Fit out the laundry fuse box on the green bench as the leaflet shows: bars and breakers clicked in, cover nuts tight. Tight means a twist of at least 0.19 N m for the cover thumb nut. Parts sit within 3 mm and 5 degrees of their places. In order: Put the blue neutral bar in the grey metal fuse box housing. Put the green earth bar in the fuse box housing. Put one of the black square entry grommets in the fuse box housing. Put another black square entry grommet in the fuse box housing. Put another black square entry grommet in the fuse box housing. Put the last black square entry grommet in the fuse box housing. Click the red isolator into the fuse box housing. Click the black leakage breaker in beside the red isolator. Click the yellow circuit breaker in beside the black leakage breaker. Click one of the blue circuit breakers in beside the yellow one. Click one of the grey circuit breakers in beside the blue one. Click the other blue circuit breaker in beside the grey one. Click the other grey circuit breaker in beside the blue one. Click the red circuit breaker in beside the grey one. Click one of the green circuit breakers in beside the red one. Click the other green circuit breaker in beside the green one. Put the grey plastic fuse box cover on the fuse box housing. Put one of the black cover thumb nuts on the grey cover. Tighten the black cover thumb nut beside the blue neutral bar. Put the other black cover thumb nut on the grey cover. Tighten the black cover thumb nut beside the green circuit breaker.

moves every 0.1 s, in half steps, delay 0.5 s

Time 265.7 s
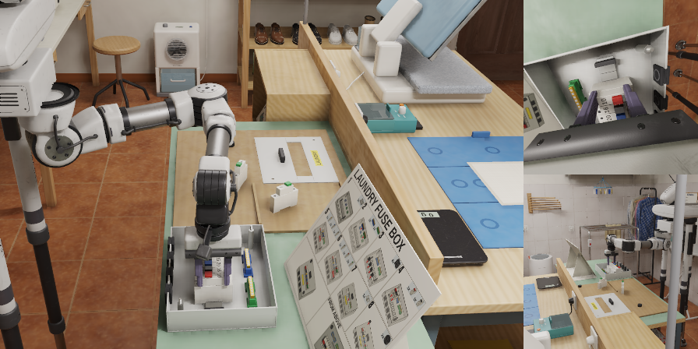C530 R482704492500600500401500489044e473642582

R498494500
R498492500
hold
hold
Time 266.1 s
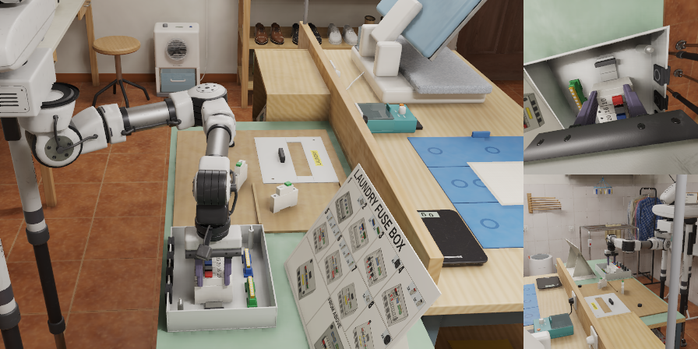C530 R482704492500600500401500489044e473642582

R498492500500500500511
hold
hold
hold
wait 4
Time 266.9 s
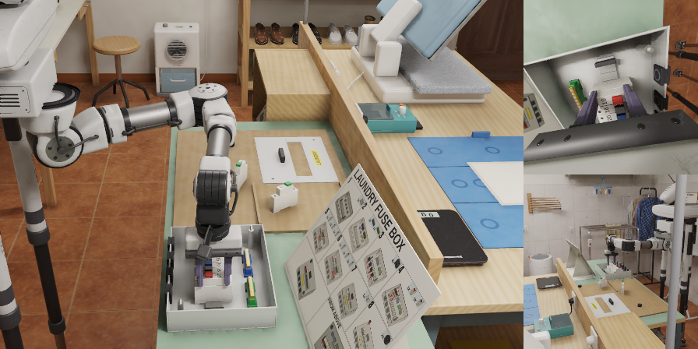C530 R482704492500600500401500489044e473642582

hold
hold
hold
R500484500
R500464504
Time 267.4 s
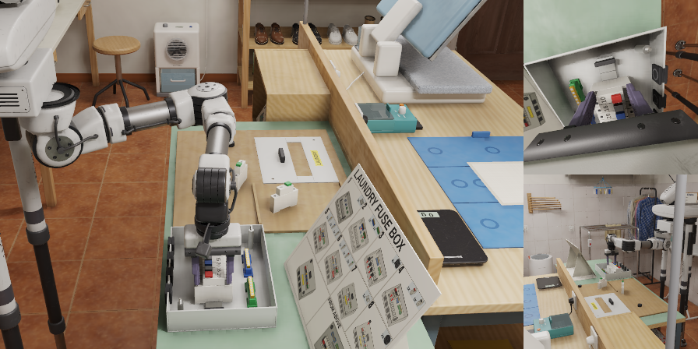C530 R481703492500600500401500489055e473642582

R501430516500498500500
R501406536500496500503
R505414572500488500500
R508442608500480500500e442480592
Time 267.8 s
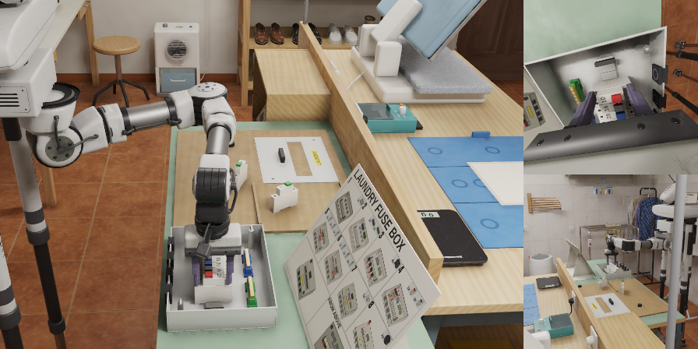C530 R481702492500600500401500489055e473641582

R512472631500470500500e428500607
R511492642500462500503
R511500644502456500500
R513502643502452502500
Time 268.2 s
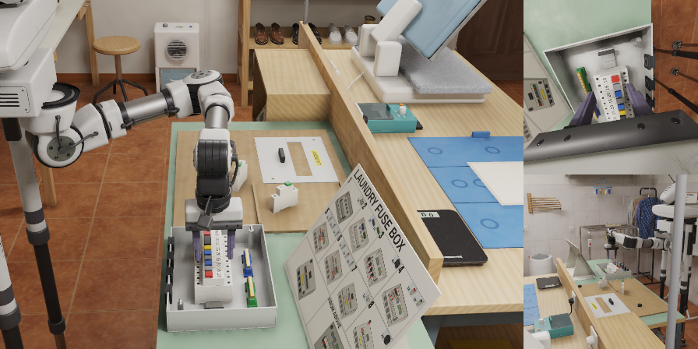C530 R482686500500600500401500486055e468633589

R513500643500450502500
R513500645500450500500
R511500644502450500500
R511500644502450500500e406512547
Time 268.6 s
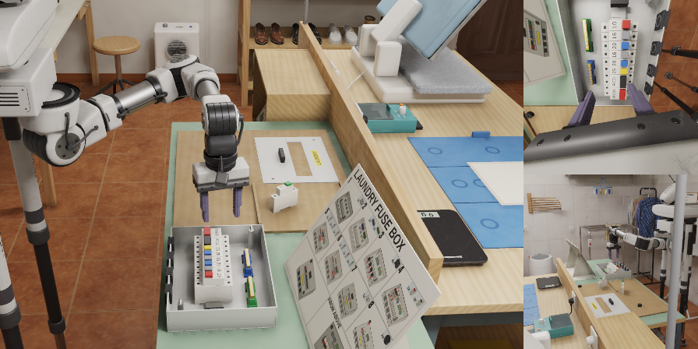C530 R485682528500600500408500461058e451634612

R513500643500452500500
R513500643500454500500
R511500644502456500500
R511500640502462500500
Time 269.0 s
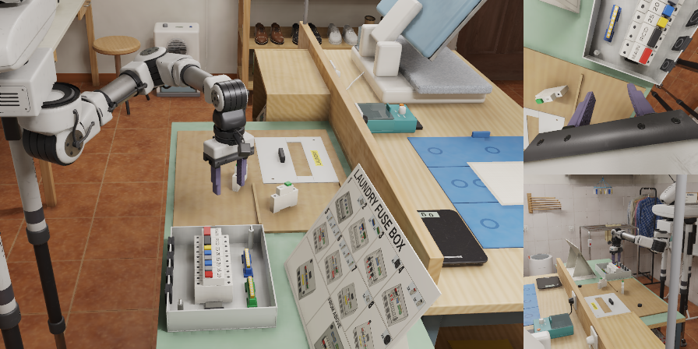C530 R487682558500600500428500431058e429635627

R512510627502472500500
R510524608502482500500
R506542568500490500500
R505552534
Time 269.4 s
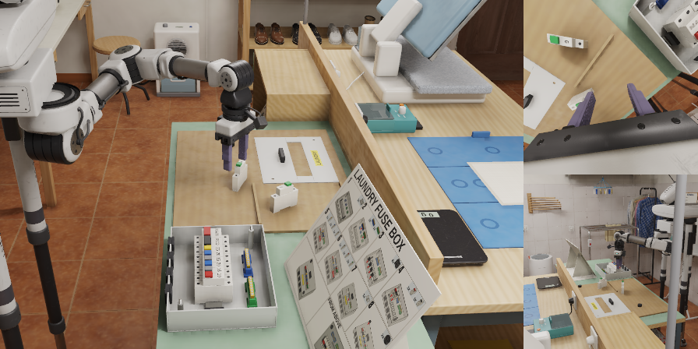C530 R490682588500600500455499411058e412637633

R503540510502498498500
R500518504
R500502500
hold
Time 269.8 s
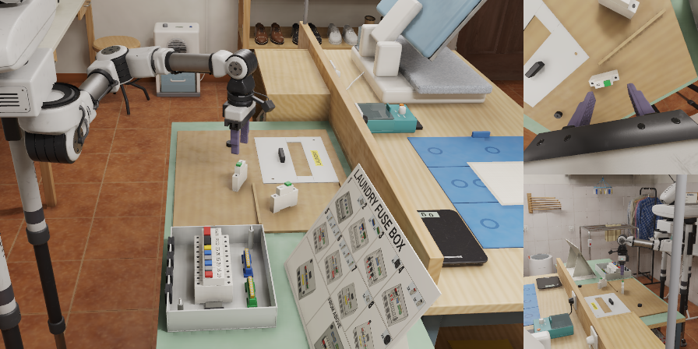C530 R491687611499600499470499405058e405640635

hold
hold
hold
R502516500
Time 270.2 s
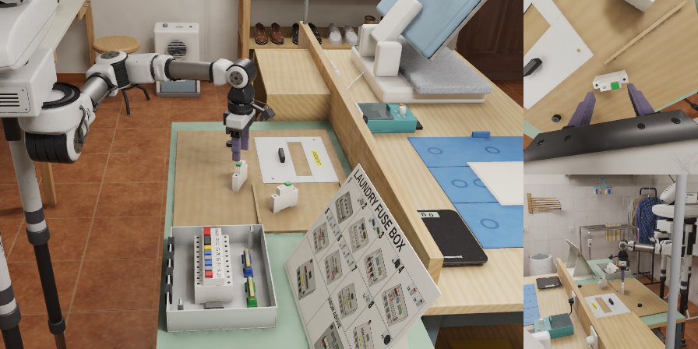C530 R492692612500600500471500404058e405643635

R506532499
R504544500
R502546500
R500536500
R500524500
R500512500
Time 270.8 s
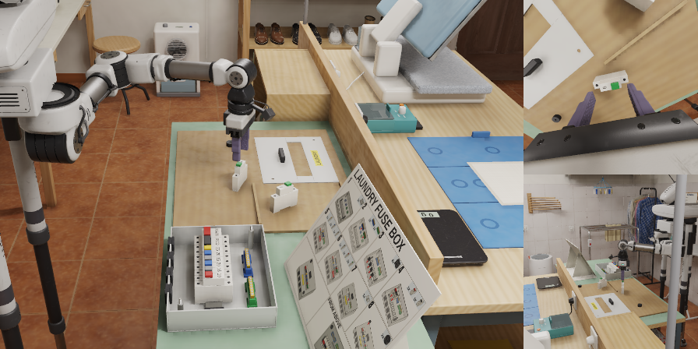C530 R492694612500600500471500404058e405644635

R500506500
R500502500
hold
hold
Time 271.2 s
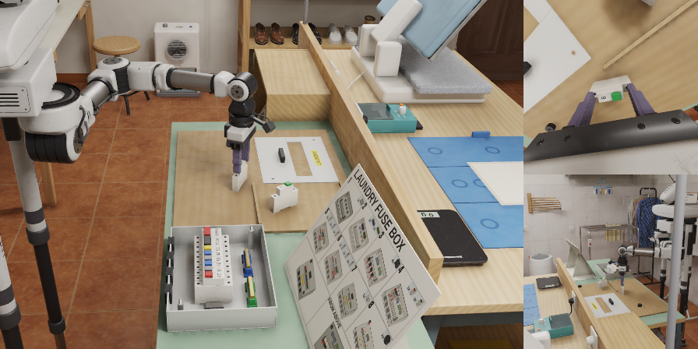C530 R492703612500600500471500404058e405648636

R500500500500500500460
R500500500500500500460
R500500500500500500460
hold
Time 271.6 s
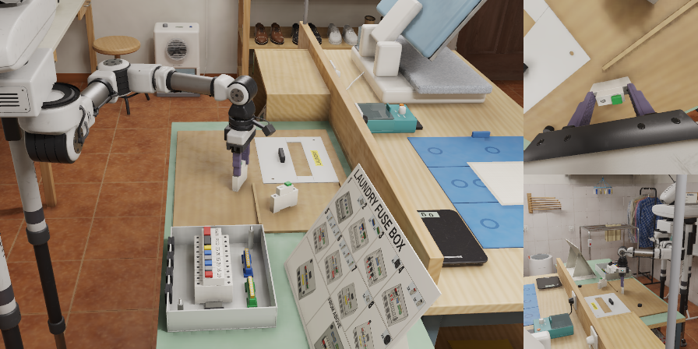C530 R492704612500600500471500404058e405648636

R500500500500500500460
R500500500500500500490
R500500500500500500490
R500500500500500502490
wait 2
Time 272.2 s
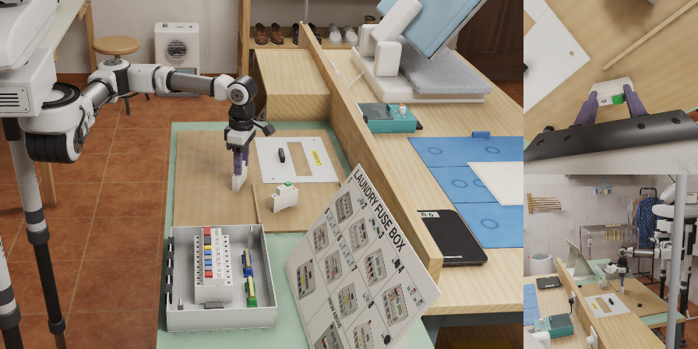C530 R492704612500600500471500404045e405648636

hold
hold
hold
R500484500e500500500
R500464500
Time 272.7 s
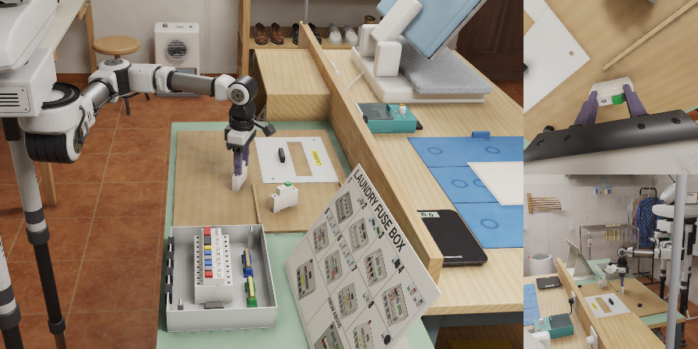C530 R492704612500600500471500404044e405648636

R500430500
R500402496
R499394484500502500500
R497404468500504500500e509432489
R496436434500510500500e511434487
R493468400500516500500e521458488
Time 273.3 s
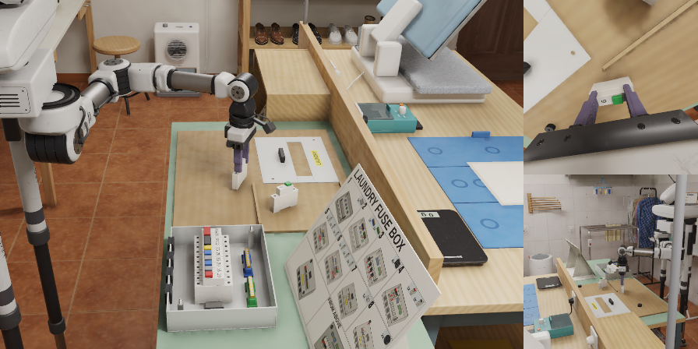C530 R492699612500600500471500404044e406645635

R491492376500524500500e533480489
R490500366498532500500
R487502361498540500500
R487500359498544500500
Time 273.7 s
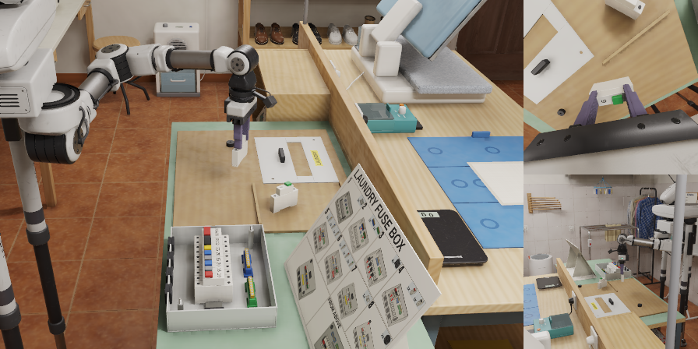C530 R492681609500600500469500405044e407635634

R489500360500546500500
R489500360500546502500
R489500360500546502500
R489500360498548500500
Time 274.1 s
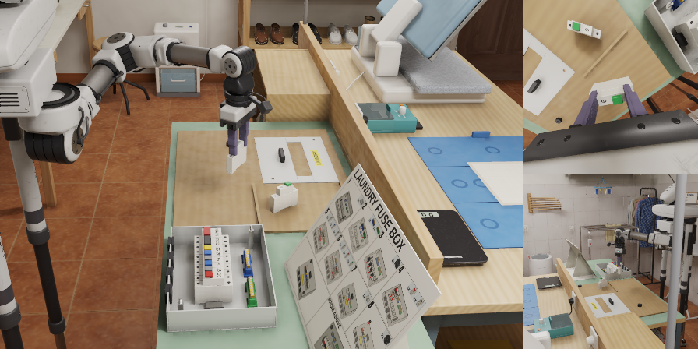C530 R490676582500600500451500413044e417628630

R487500361498548500500
R487500361498546500500
R489500360500544500500
R489500360500542500500e589498397
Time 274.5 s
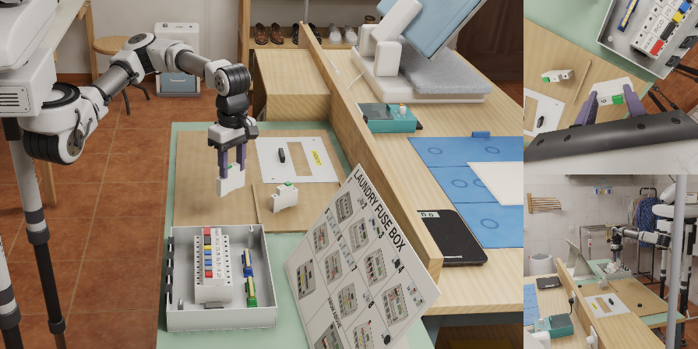C530 R488676552500600501425500434044e435626621

R489500360498536498500e580500390
R490504366498528500500
R492524390498520500500
R494550418498512500500
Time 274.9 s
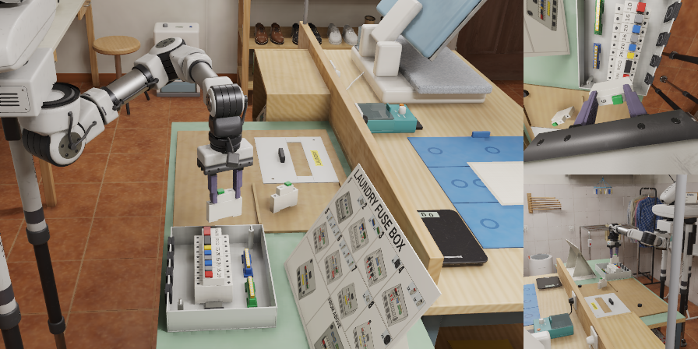C530 R485676527500600500409500459044e450624609

R498580456
R500594482
R500588498
R500568502
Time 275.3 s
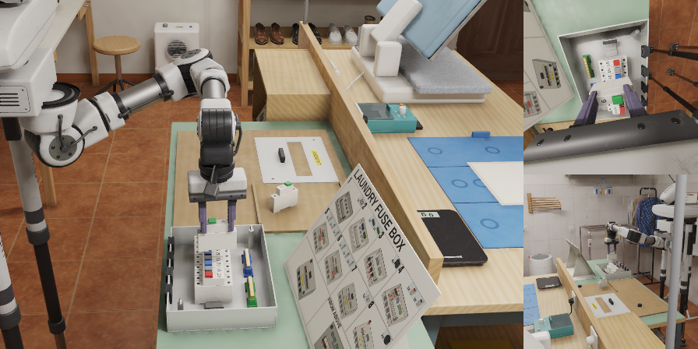C530 R483677495499600501401500486044e470624581

R500538502500500498500
R502514500
hold
R500500502
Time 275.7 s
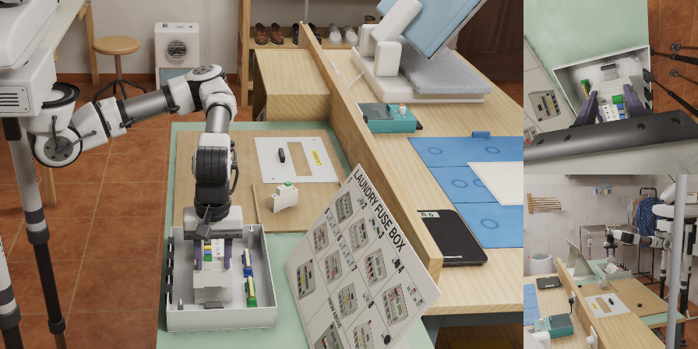C530 R482694486499600500401499490044e474632576

hold
hold
hold
R500502504
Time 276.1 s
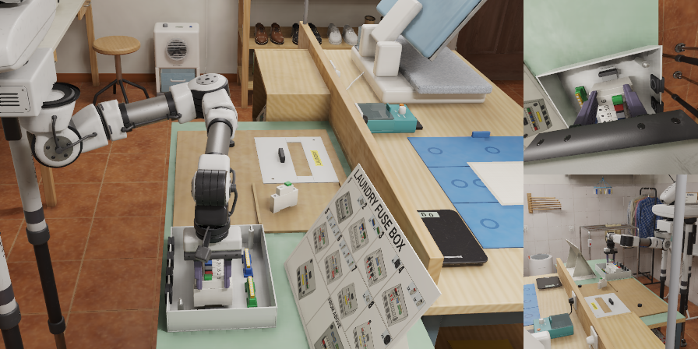C530 R482701486500600500401500490044e474634576

R501504510
R501506510
R500508504
R500510502
R500512502
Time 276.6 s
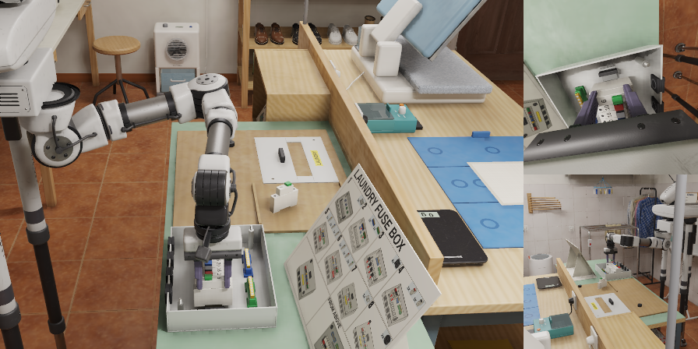C530 R482701487500600500401500490044e474634577

R500514502
R500518500
R500524500
R500530502
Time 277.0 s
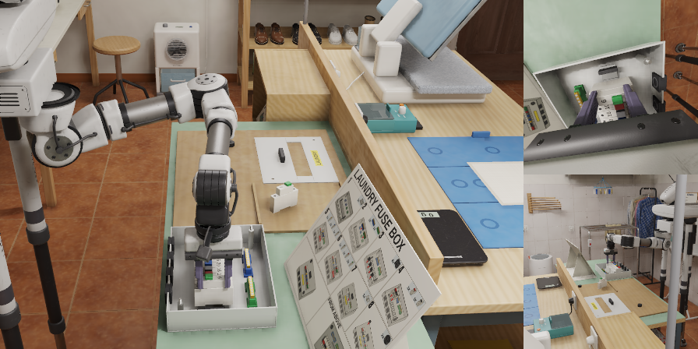C530 R482703488500600500401500489044e474635578

R500530502
R500528502
R500520502
R500510502
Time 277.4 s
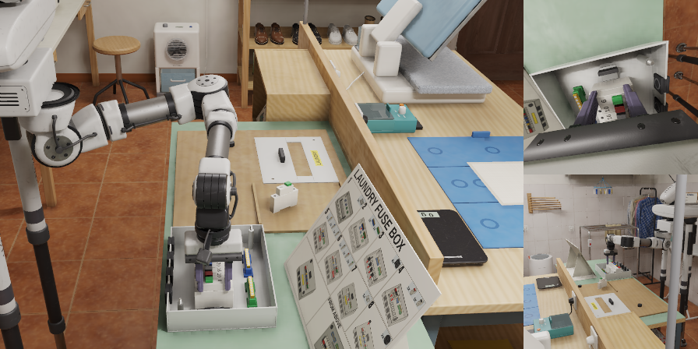C530 R482704488501600500401501489044e474636577

R500500502
R500492502
hold
hold
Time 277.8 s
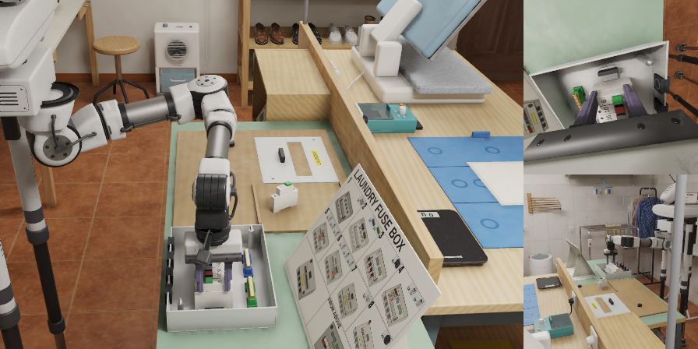C530 R482704488500600500401500489044e474636577

hold
R500492502500502500511
hold
hold
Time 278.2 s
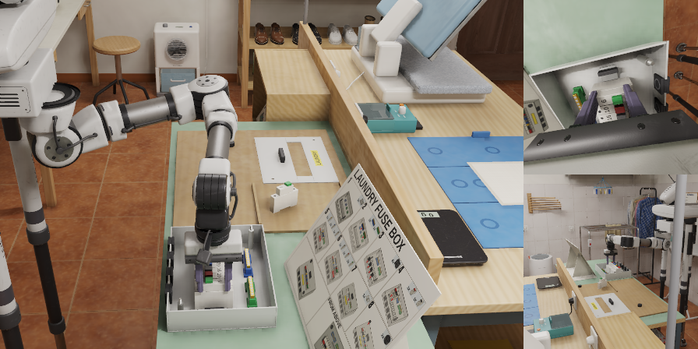C530 R482704488500600500401500489044e474635578

hold
hold
hold
hold
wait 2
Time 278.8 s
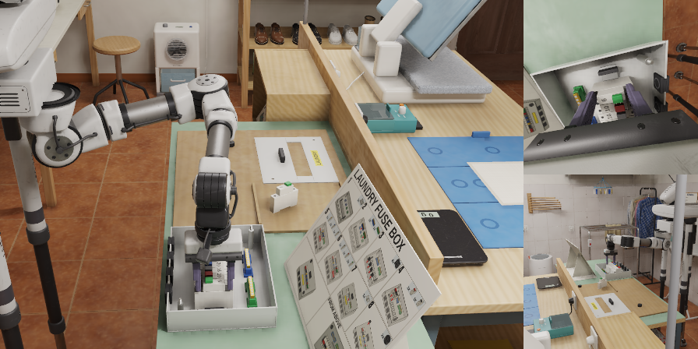C530 R482703488501600499401500490055e474635578

hold
hold
R500500498
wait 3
R500486500
R500466502500498500500
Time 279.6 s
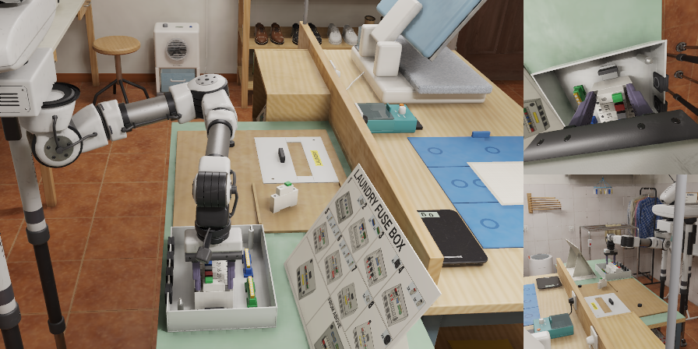C530 R482703488500600500400500490055e474635578

R501434506500490500500
R503410512500478500503
R508414523500456500500
R516438539500436500500e475464532
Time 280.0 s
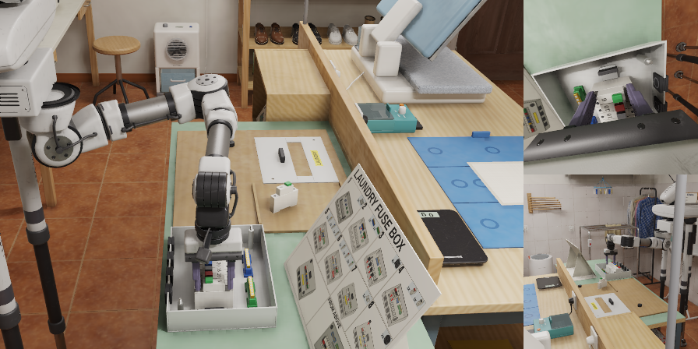C530 R482702488500600500400500490055e474635578

R523468558500424502500
R529488572500420502500
R531500579500418500500
R532502583500418500500
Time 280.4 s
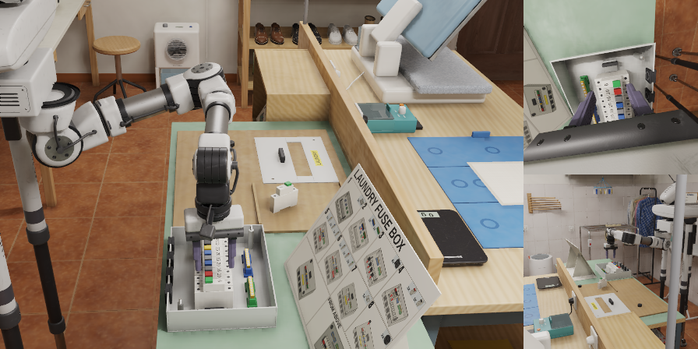C530 R483687490501600500404501474058e471626580

R534500583500416500500
R536500583500416500500e459494552
R534500585500418500500e467522553
R534500585500418500500e466520549
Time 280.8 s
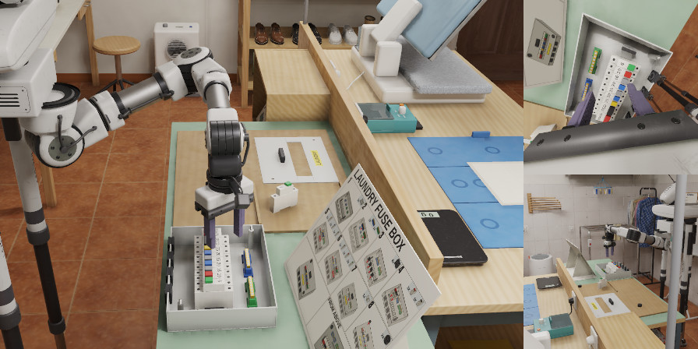C530 R489682504500600500433500426058e464621591

R534500583500416500500
R534500583500416500500
R534500583500418500500
R534500585500418500500
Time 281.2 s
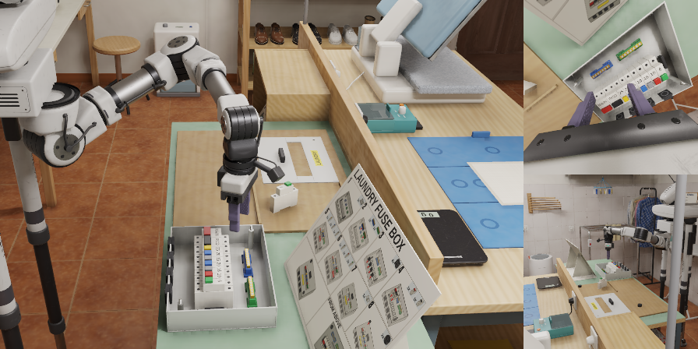C530 R496682522500600500487500401058e455621603

R534498585500418500500e468502527
R534500583500418500500e477522528
R534500583500416500500e480520524
R534500585500416498500
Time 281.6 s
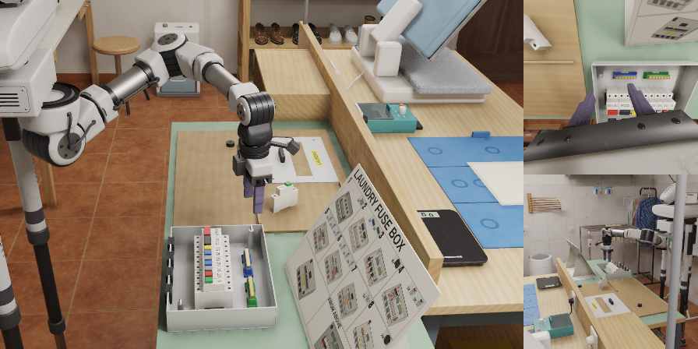C530 R503682539500600500546500411058e447620610

R534500585500418498500
R534500583500418500500
R531500577500418500500
R529500572500418500500
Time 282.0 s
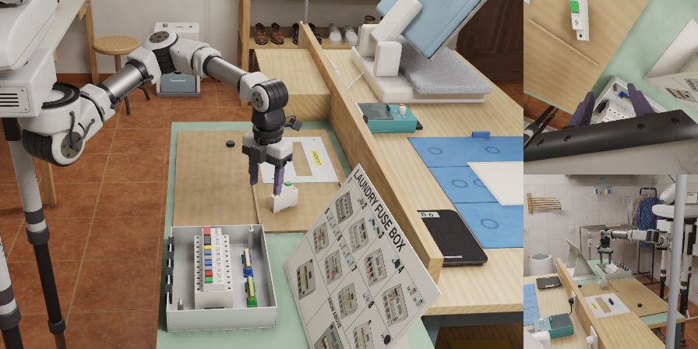C530 R510682557499600500588500453058e441622616

R523512558500424500500
R518526545500434500500
R510544525502454498500
R505550514502474498500
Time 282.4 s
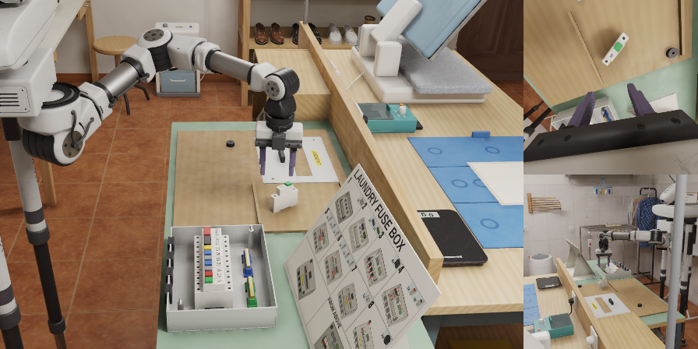C530 R517683574500600499599500512058e438621618

R502536504500490500500
R502514502
R500502500
hold
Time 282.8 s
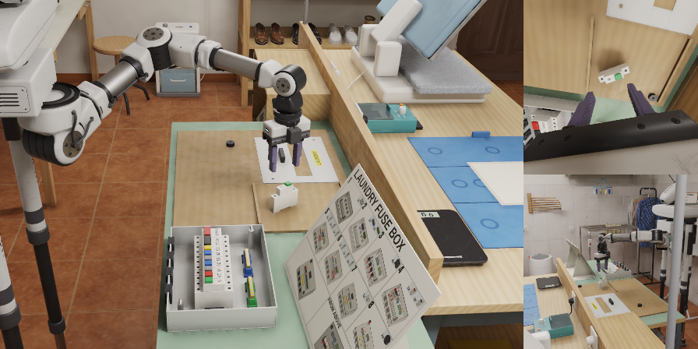C530 R521688584500600500583500556058e437621618

hold
hold
hold
R500516502
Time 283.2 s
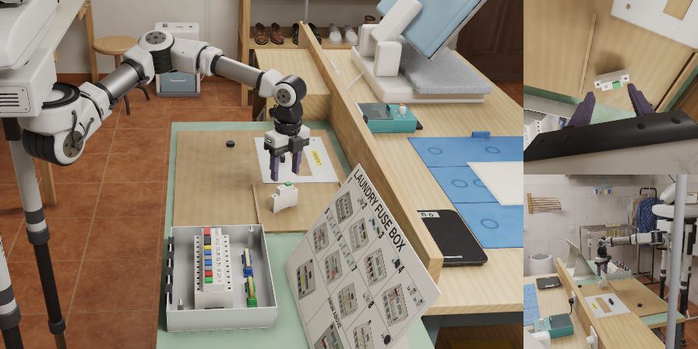C530 R521692585500600500580500559058e438623618

R501532506
R501546506
R500546502
R500538500
R500526500e502518504
R500514500e500514504
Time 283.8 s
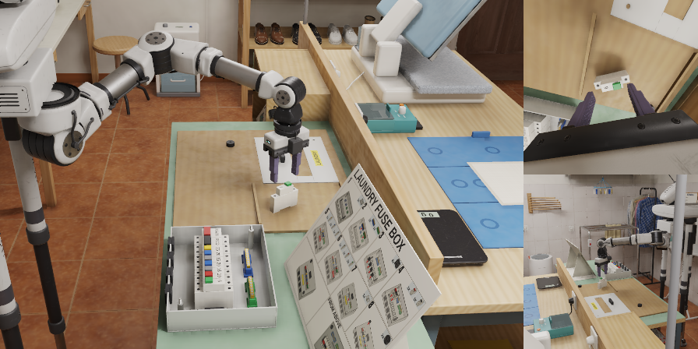C530 R521696585500600500581500559058e438624619

hold
hold
hold
R500500500500500500460
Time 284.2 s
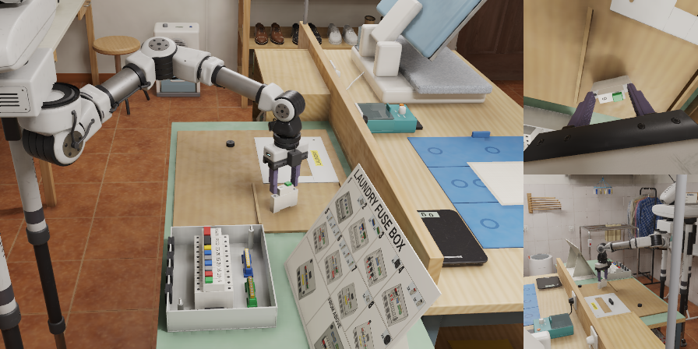C530 R521704585500600500581500559058e439628620

R500500500500500500460
R500500500500500500460
hold
R500500500500500500460
R500500500500500500490
R500500500500500500490
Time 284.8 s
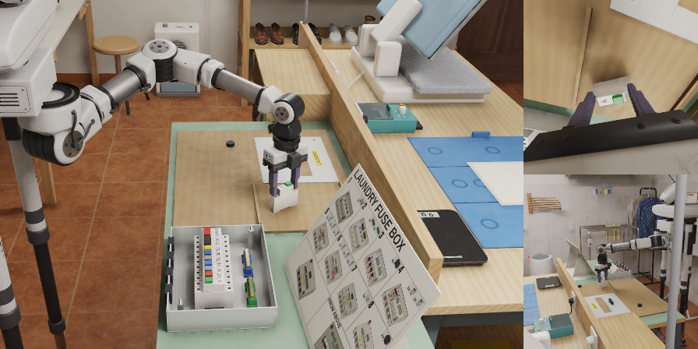C530 R521704585500600500581500559058e439629620

R500500500500500500490
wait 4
R500486500
R500466500
R500432500
R498404500
R497392494500508500500
